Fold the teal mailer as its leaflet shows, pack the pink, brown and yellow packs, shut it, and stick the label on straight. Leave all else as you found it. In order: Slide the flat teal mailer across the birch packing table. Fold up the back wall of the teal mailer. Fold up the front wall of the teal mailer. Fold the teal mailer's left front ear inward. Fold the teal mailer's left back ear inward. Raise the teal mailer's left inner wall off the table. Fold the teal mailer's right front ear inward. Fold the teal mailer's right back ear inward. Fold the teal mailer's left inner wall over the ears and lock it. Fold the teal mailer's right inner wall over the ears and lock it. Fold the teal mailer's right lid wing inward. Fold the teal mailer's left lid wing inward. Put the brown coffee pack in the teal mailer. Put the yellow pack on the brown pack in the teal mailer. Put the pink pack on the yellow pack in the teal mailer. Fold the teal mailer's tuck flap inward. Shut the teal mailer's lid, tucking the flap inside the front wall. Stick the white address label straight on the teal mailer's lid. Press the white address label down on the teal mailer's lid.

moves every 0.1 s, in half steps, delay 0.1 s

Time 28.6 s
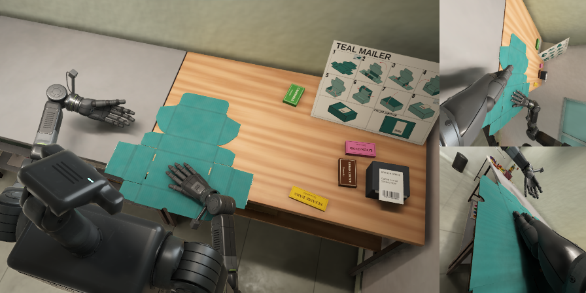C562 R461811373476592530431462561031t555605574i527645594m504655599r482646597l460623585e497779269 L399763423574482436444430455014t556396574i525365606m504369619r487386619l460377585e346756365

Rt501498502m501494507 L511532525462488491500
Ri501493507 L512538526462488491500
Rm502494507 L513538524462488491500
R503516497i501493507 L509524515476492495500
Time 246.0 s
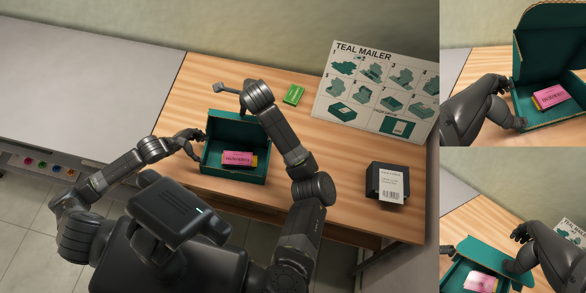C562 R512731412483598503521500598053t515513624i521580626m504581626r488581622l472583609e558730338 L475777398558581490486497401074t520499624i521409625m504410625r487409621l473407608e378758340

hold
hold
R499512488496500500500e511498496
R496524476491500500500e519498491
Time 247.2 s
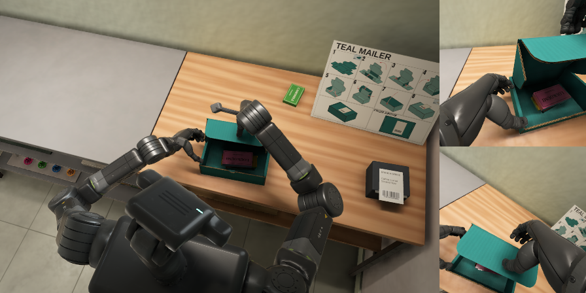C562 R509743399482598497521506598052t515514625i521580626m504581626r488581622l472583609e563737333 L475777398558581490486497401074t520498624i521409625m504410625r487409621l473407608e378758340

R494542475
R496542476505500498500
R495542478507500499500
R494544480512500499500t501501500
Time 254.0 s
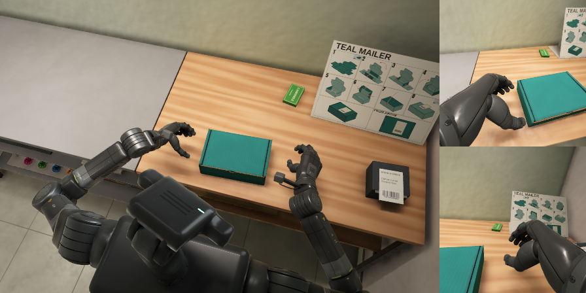C562 R556765382477573565560459568032t515524624i521570625m504570625r488570622l473573609e582759263 L466766397557582489486497401073t515497624i521409625m504410625r487409622l473407608e369751340

R607504459525518485500
R603504453524516480500
R603504449522514477500
R601506443521512474500
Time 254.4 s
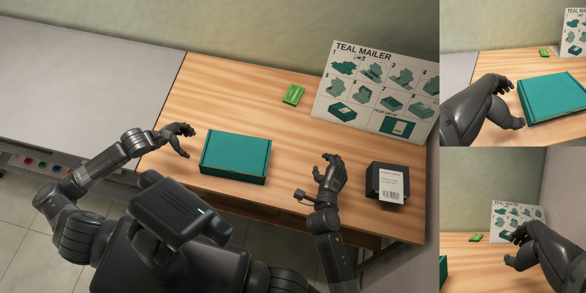C562 R574765376489563577563444554032t515524624i521570625m504570625r488570622l473573609e577760248 L466766397557582489486497401073t515497624i521409625m504410625r487409622l473407608e369751340

R598504442518508471500
R594504435515506467500
R591504432513504466500
R588504428510500465500
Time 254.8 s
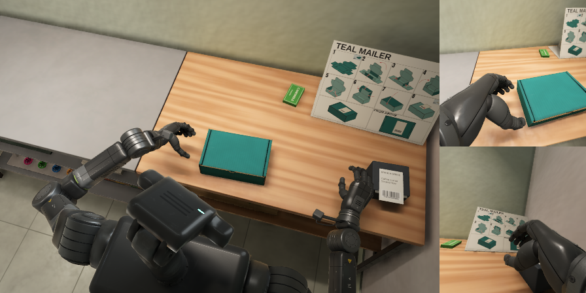C562 R597765364507552585553426541032t515524624i521570625m504570625r488570622l473573609e565765237 L466766397557582489486497401073t515497624i521409625m504410625r487409622l473407608e369751340

R582504428508496464500e444526503
R578502426504492462500
R575504424502490461500
R570502425501488461500
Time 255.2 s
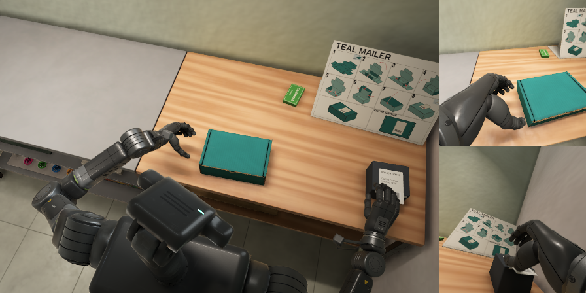C562 R613766350517544588533413537032t515524624i521570625m504570625r488570622l473573609e554769236 L466766397557582489486497401073t515497624i521409625m504410625r487409622l473407608e369750340

R561502431499488464500
R539498454498490477500
R517498482
hold
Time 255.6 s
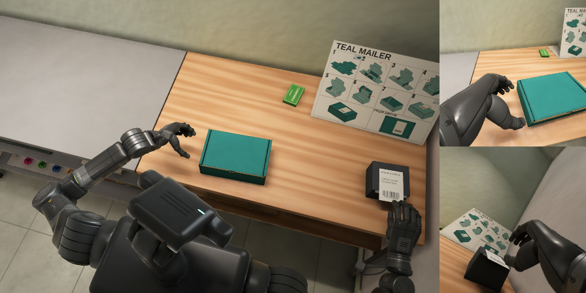C562 R625766336520540589510409539032t515524624i521570625m504570625r488570622l473573609e556768236 L466766397557582489486497401073t515497624i521409625m504410625r487409622l473407608e369750340

hold
hold
hold
hold
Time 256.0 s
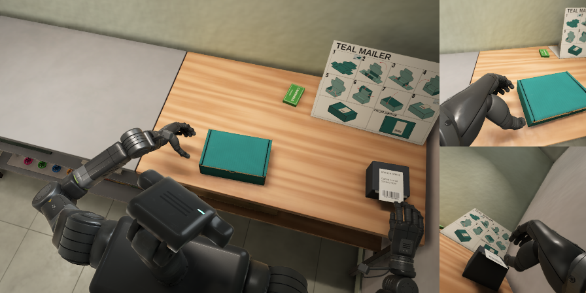C562 R625766336519541589509409540032t515524624i521570625m504570625r488570622l473573609e557768236 L466766397557582489486497401073t515497624i521409625m504410625r487409622l473407608e369751340

R497498503
hold
hold
hold
R503530517
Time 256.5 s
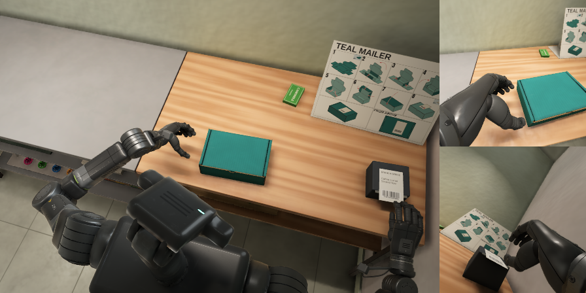C562 R625766336519541589509409540032t515524624i521570625m504570625r488570622l473573609e557768236 L466766397557582489486497401073t515497624i521409625m504410625r487409622l473407608e369751340

R510560531
R514570542
R514552542
R511530538e506512545
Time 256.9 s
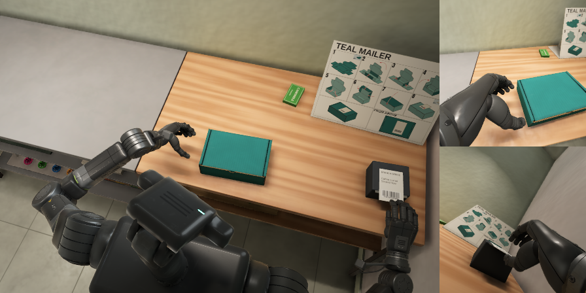C562 R627776342519540589509409539032t515524624i521570625m504570625r488570622l473573609e557771243 L466766397556582489486497401073t515497624i521409625m504410625r487409622l473407608e369751340

R508512535
R506502534
R505498531
R503498521
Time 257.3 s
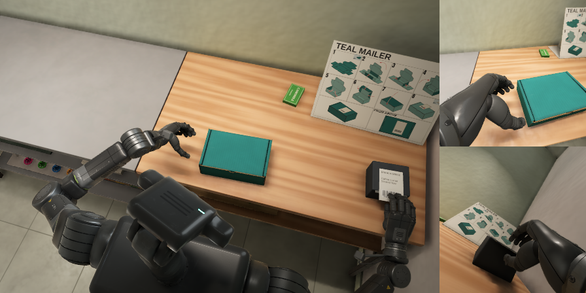C562 R629779349519541589509409540032t515524624i521570625m504570625r488570622l473573609e559772250 L466766397557582489486497401073t515497624i521409625m504410625r487409622l473407608e369751340

hold
hold
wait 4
R501498498
hold
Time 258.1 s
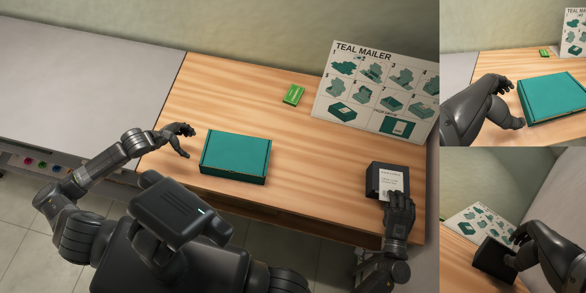C562 R629779350519541589509409540032t515524624i521570625m504570625r488570622l473573609e560772252 L466766397557582489486497401073t515497624i521409625m504410625r487409622l473407608e369751340

hold
R499500502
hold
Rt500502500i500497500m500498500r500497500l500497500
Rt500504500i500495500m500496500r500495500l500495500
Ri500495500r500495500l500495500
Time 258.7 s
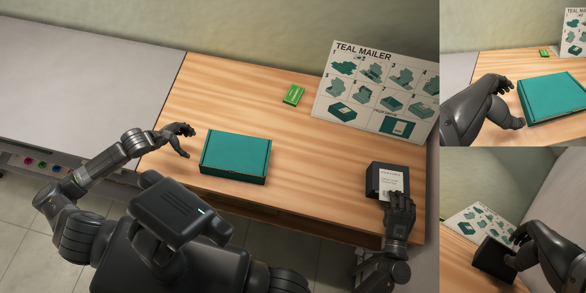C562 R629779350519541589509409540031t515524624i521570625m504570625r488570622l473572609e560772252 L466766397557582489486497401073t515497624i521409625m504410625r487409622l473407608e369751340

Rt500503500i500495500m500496500r500495500l500495500
Rt500503500i500495500m500496500r500495500l500495500
Rt500503500i500495500m500496500r500495500l500494500
Rt500503500i500494500m500496500r500495500l500494500
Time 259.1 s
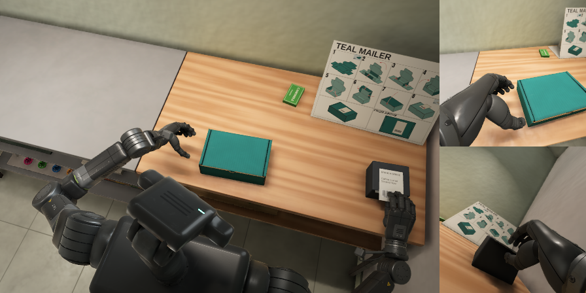C562 R629779350519541589509409540021t515528624i521563626m504565625r488563622l473565610e560772252 L466766397557582489486497401073t515497624i521409625m504410625r487409622l473407608e369751340

Rt500503500i500494500m500496500r500495500l500494500
Rt500504500i500494499m500496500r500495500l500494500
Ri500494499m500496500r500495500l500494500
Rt500504500i500495500m500496500r500495500l500495500
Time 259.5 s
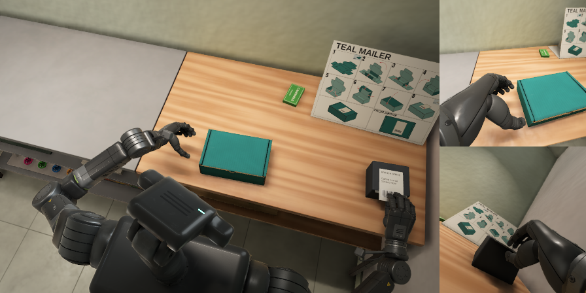C562 R629779350519541589509409540011t515532624i521556625m504560625r488557622l473558610e560772252 L466766397557582489486497401073t515497624i521409625m504410625r487409622l473407608e369751340

Rt500504500m500496500r500495500
Rt500504500i500501500m500495500r500497500
Rt499504500m500495500
R499498502t499504500m500496500
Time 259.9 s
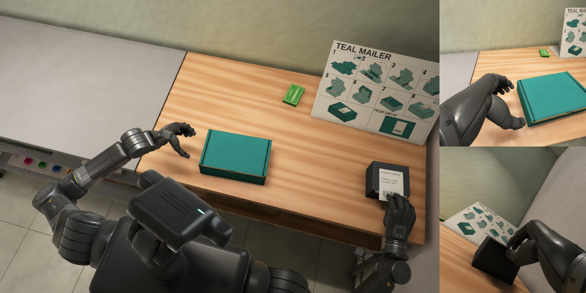C562 R629779350519541589509409540003t516536624i521553626m504554625r488551622l473553610e560772252 L466766397557582489486497401073t515497624i521409625m504410625r487409622l473407608e369751340

R499482502t500502500i500498500m500500499l500498500
R500466504t501507498i499495499m500499499r500498499l500497500
R501456507t501512495i499492497m500497498
R499452506t501513495i499493497r500497499
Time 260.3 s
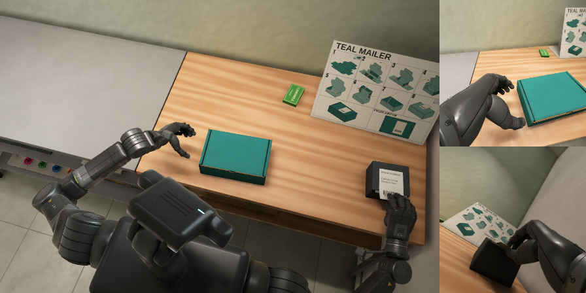C562 R629776350519541589509409540000t515538624i521552625m504553625r487551622l473551610e561772251 L466766397557582489486497401073t515497624i521409625m504410625r487409622l473407608e369751340

R500450504t501513495i500492497m500496498
R500452504t501511496l500499500
R500452504m501495498
R499452506r500499500
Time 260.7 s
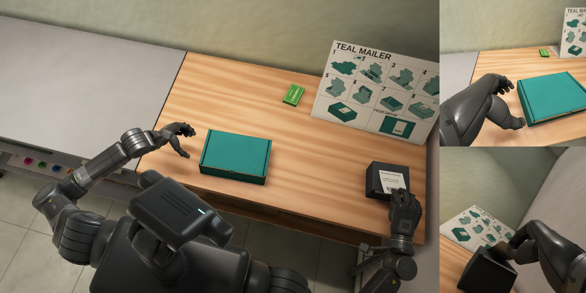C562 R629767351519541589509409540000t515541623i521551625m503552625r487549621l473550610e564769248 L466766397557582489486497401073t515497624i521409625m504410625r487409622l473407608e369751340

R499452506
R499454506m500496498
R500454504
R500456504
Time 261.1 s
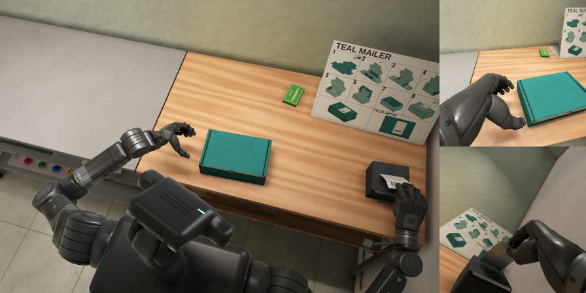C562 R629758352519541589509409540000t515540623i521551625m504552625r487548621l473549610e567766245 L466766397557582489486497401073t515497624i521409625m504410625r487409622l473407608e369751340

R498470504
R498486504
R499496502
Re495506506
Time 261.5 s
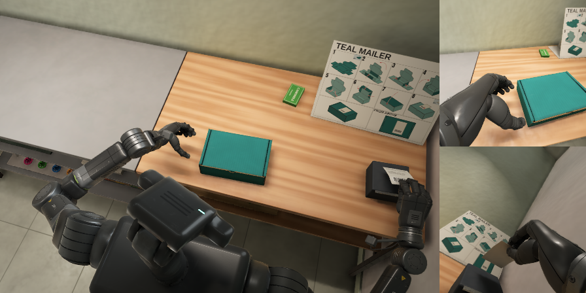C562 R629753352519541589509409540000t515540623i521551625m504552625r487548621l473549610e570764243 L466766397557582489486497401073t515497624i521409625m504410625r487409622l473407608e369751340

hold
hold
hold
R457498513 L509498504506512507500t500493500i500507500m500506500r500506500l500505501
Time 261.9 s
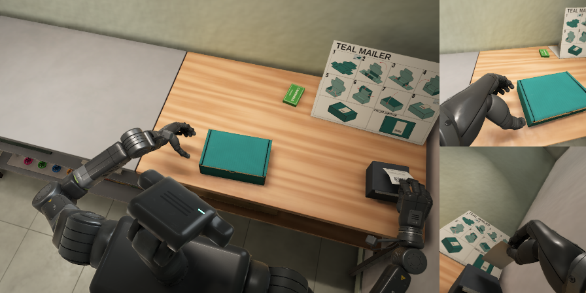C562 R630752353519541589509409540000t515540623i521551625m504552625r487548621l473549610e570764243 L466766397556582489486497401073t515497624i521409625m504410625r487409622l473407608e369751340

R414498524 L518500508510526511500t500488500i500512500m500511500r500511500l500511501
R386498531 L525500514513534515500t500487500i500513500m500512500r500512500l500511501
R386496531 L525500514513534515500t500489500i500511500m500511500r500511500l500510500
R386498531 L525498512513534515500i500503500m500501500r500506500l500505500
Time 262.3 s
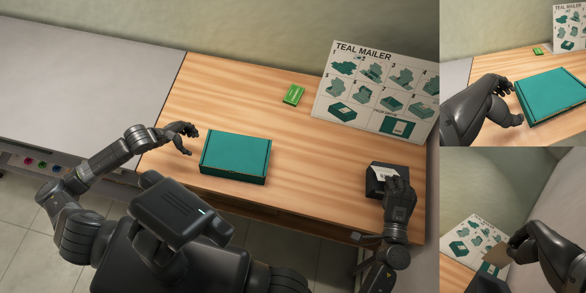C562 R617752356519541589509409540000t515540623i521551625m504552625r487548621l473549610e565766240 L469766398550586487473501404053t515487624i521420625m504419625r487419622l473417609e371749344

R386498531 L525498512513534515500t500501500i500501500m500501500r500501500l500501500
R387498529 L525500512513534515500t500498500i500501500m500502500r500501500l500502500
R385496530500500500500 L525500512513534515500t500492499i500506500m500505500
R386498531 L526500510513532515500t500499500i500502500m500502500l500502500
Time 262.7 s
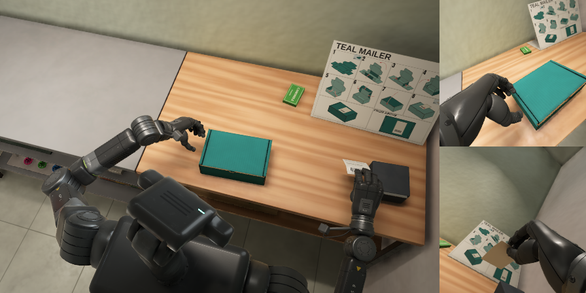C562 R595752362520541589509409540000t515540623i521551625m504552625r487548621l473549610e560768237 L473766400537591484452505412044t515483624i521424625m504423625r487424622l473422609e376747351

R386498531 L525498512513532515500t500495500i500503500m500502500r500501500
R386498531e483516517 L526500510513534515500t500503500i500498500m500499500
R386496531e483518523 L526500510513534515500m501500500
R387496529501500498500e478520529 L526500510513534515500m500499500
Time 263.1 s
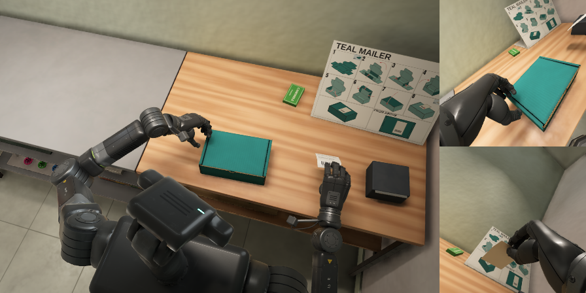C562 R573752367520541589509409540000t515540623i521551625m504552625r487548621l473549610e556770239 L477767402524596486433506426036t515478624i521428625m504426625r487425622l473424609e382745357

R387496529e466524535 L526498510513534515500
R386498531 L526500510513534515500
R386498531 L525500507513534515500
R386498531 L527500508514534513500
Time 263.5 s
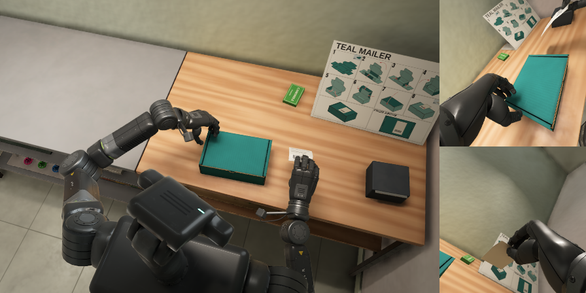C562 R552752373521540589508409539000t515540623i521551625m504552625r487548621l473549610e549775245 L482767404512599490418504443040t515481624i521426625m504425625r487425622l473424609e389742363

R387496529e445522547 L525500507514532513500m500501500
R389498530e473516554 L515500505509520509500
R389498530e496510562 L508498502
R394500528e499508568
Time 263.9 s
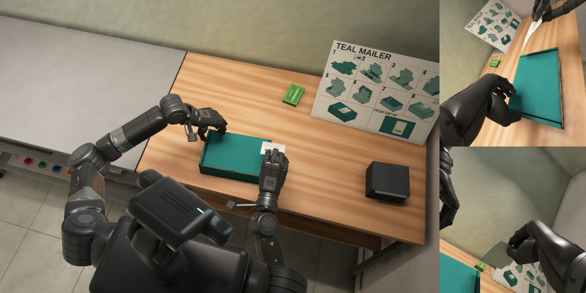C562 R530751379521540589508409540000t515540623i521551625m504552625r487548621l473549610e538779255 L486767406502600497408501461040t515481624i521426625m504426625r487425622l473424609e395740367

R405502524e498506565 L500498500
R426510523e502504558
R449516520e508500550
R474526519t501510497i499492497m501495498r500499500e522496539
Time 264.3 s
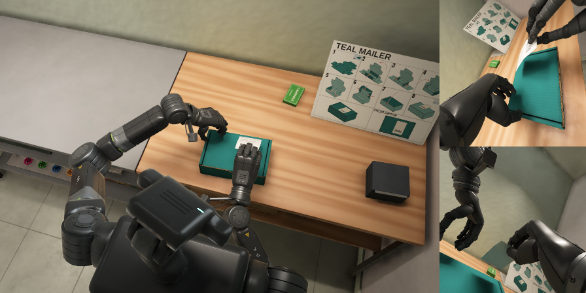C562 R511752384521540589508408539000t515540623i521551625m504552625r487548621l473549610e538781267 L486767406502600497408500461040t515481624i521426625m504426625r487425622l473424609e395740367

R491528515e530494531
R500520509e524494520
Re512498508
hold
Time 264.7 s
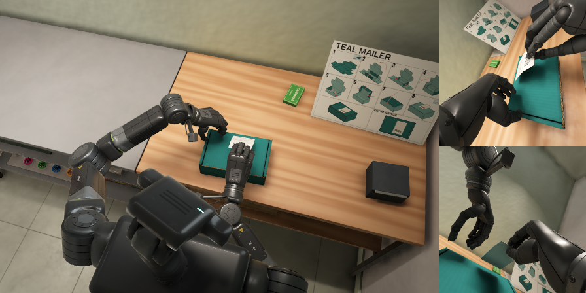C562 R508757387521540589508409540000t516540624i521551625m505551625r487547621l473549610e542780273 L486767406502600497408500461040t515481624i521426625m504426625r487425622l473424609e395740367

hold
hold
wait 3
R502500496
hold
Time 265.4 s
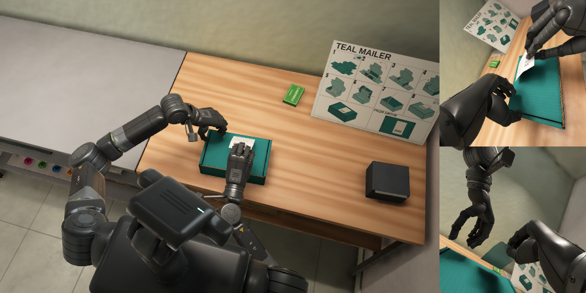C562 R508757387520540589508409540000t516540624i521551625m505551625r487547621l473549610e542780273 L486767406502600497408500461040t515481624i521426625m504426625r487425622l473424609e395740367

hold
hold
R502502505
R503508508
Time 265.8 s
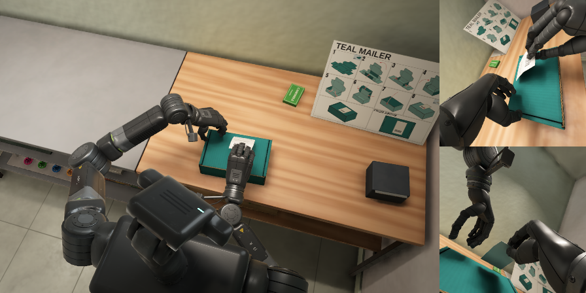C562 R508757387520541589508409540000t516540624i521551625m505551625r487547621l473549610e542780273 L486767406502600497408500461040t515481624i521426625m504426625r487425622l473424609e395740367

R502512510
R503514508
R501514507
R501514503497502501500
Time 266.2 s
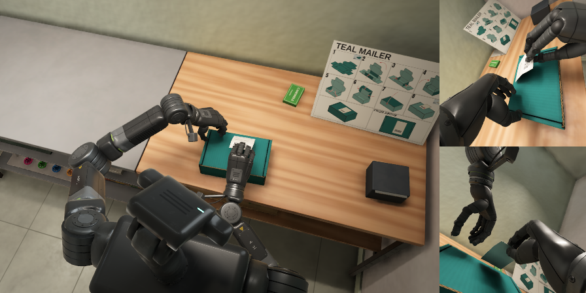C562 R508760389520541589508409540000t516540624i521551625m505551625r487547621l473549610e543780274 L486767406502600497408500461040t515481624i521426625m504426625r487425622l473424609e395740367

R499514497496502500500
R499514493495500502500
R500514491495500502500
R501514489493500501500
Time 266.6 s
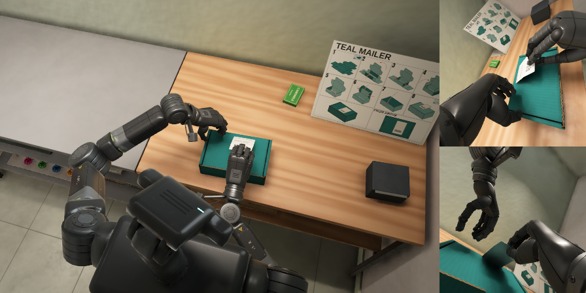C562 R508763389521543588509410542000t516540624i521551625m505551625r487547621l473549610e542780273 L486767406502600497408500461040t515481624i521426625m504426625r487425622l473424609e395740367

R500514491493500501500
R498514490493500501500
R498514490493500501500
R500514491492500503500 L505498498500502500500
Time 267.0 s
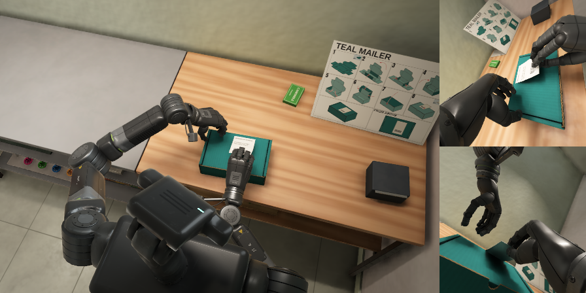C562 R508766387520547586510412546000t516540624i521551625m505551625r487547621l473549610e541780271 L486767406502600497408500461040t515481624i521426625m504426625r487425622l473424609e395740367

R499514493492500503500 L525502494500516500500
R501514494493500501500 L547504489500532500500
R501516494493500501500 L569508484502540501500
R503516495493500501500i499493497m500495497r500499500 L579510482502542501500
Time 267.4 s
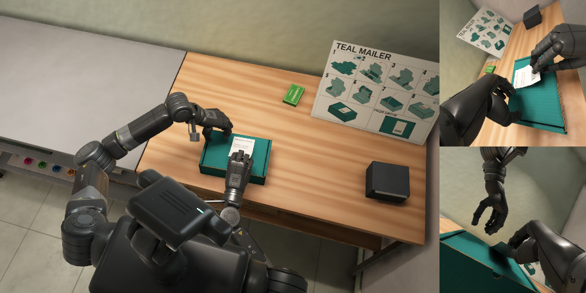C562 R507769386520552583510414551000t516540624i521551625m505551625r487547621l473549610e541780269 L492768404501600496404500474040t515481624i521426625m504426625r487425622l473424609e399740368

R500516496492500503500 L583514479500538500500
R500514496 L579516477500534500500
L567516480500526500500
R499504497497500501500 L550516483500518500500
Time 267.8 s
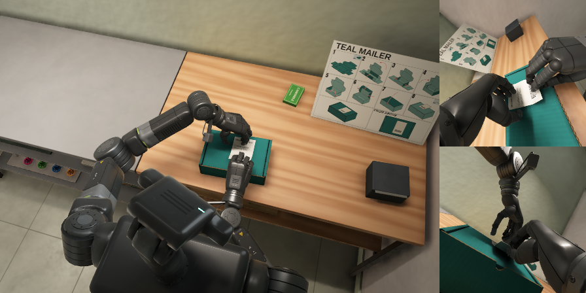C562 R507772385519555581512417554000t516540624i521551625m505551625r487547621l473549610e540781268 L507771401500600496400500498040t515481624i521426625m504426625r487425622l473424609e413740371

Rr501498499 L527518490500510500500
L511520496
L500520500
L498518499
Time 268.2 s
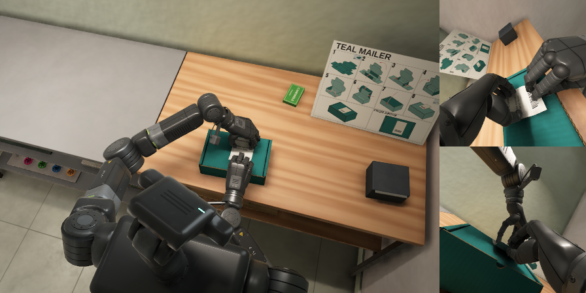C562 R507773385519556580512417555000t516540624i521550625m505551624r488547621l473549610e540781268 L512775399500600496400500504040t515481624i521426625m504426625r487425622l473424609e420740371

L498512499
Lm500499500
Lt499499501
hold
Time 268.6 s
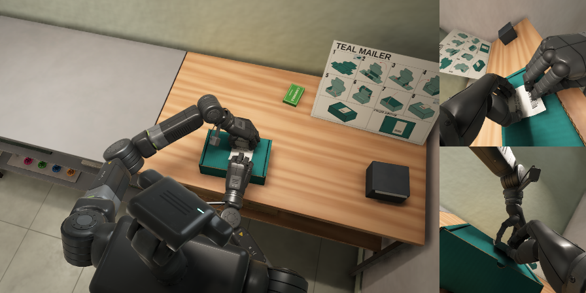C562 R507773385519556580512417555000t516539624i521550625m505550624r488547622l473549610e540781268 L512776399500600497400500504040t515481624i521426625m504426625r487425622l473424609e420741371

Lt500498500i500501500m500501500
Rt500506498i499497499m500498499r500499499 Lt500494499i500503500
R502496501t500501500i500499500m500501500r500499500 Lt500496499
R502494501t500499500i500501500r500501500l500501500 Li500501500
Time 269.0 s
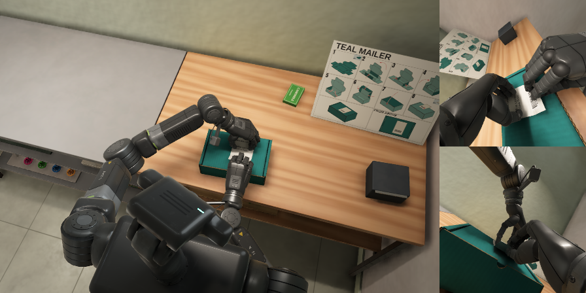C562 R507773385519556580512417555000t516539624i521551625m504551624r488547622l473549610e540781268 L512776399500600497400500504038t516480624i521428625m504426625r487425622l473424609e420741371

R501492503t500498500i500502500m500502500r500502500l500502500 Lt500498500
R501492503t500498500i500503500m500503500r500503500l500503500 Lt499500500i500499500
R501490503t500499499i500504500m500503500r500503500l500504500 L498508499m500499501
R502490501t499494499i500510500m500510500r500514501l500511500
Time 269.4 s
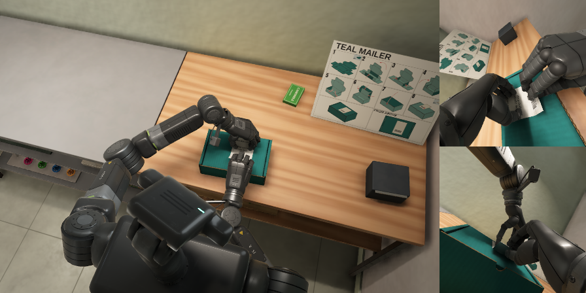C562 R508772386519556580512417555004t516534625i521553625m504553624r487550622l473551610e540781269 L512776399500600497400501505035t516478624i521428625m504428624r487425622l473424609e420741371

R501490503t499488498i500514500m500512500r500517500l499515500e507498508 Li500499500
R501490503t498488498i500512500m500512501l500511500 Lt499501501
R501492503t498491498r500508499l501507500 Li500499500
R500492500i500503500m500504501l500506500
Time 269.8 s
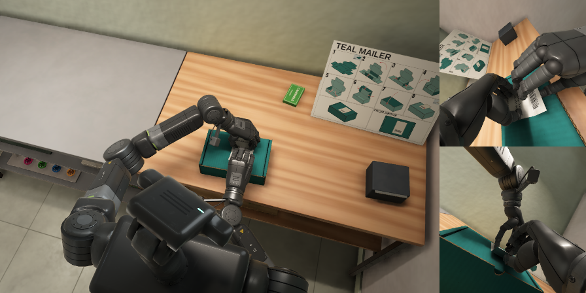C562 R508771386519556581512417555031t516521624i521566625m504566625r487566622l473565610e541780270 L512776399501600497400501504036t516478624i521427625m504428624r487425622l473424609e420741371

R500492500t498500499r500502500 Li500499500
R500494496t498502500
R498496486t498504500
R495498478t498505501
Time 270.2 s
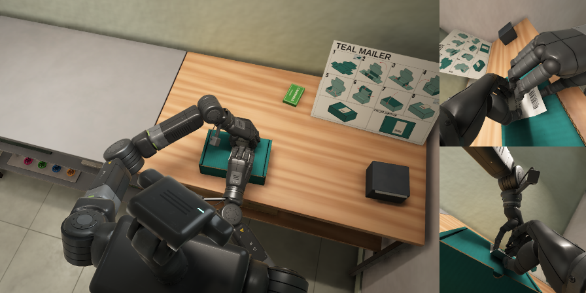C562 R508770387519556581512417555036t516518623i521568625m504568625r487569622l472571610e541780271 L512776399500600497400500504036t516478624i521426625m504428624r487425622l473424609e420741371

R495496473t498507500
R494492471t498507500
R495490469497498501500t498507499
R500488471493498506500 Lt498501500
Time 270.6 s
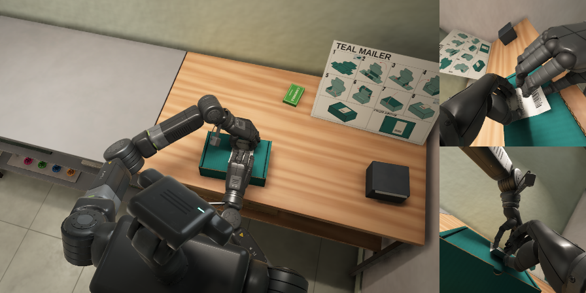C562 R507770383519556581512417555033t515521625i521568625m504568625r487569622l472571610e541780268 L512776399500600496400500505036t517479625i521426625m504428624r487425622l473424609e420741371

R508486477487498509500t498506499
R520490490479496512500t501502500
R528492502473494516500t501500501
R533494511469494519500
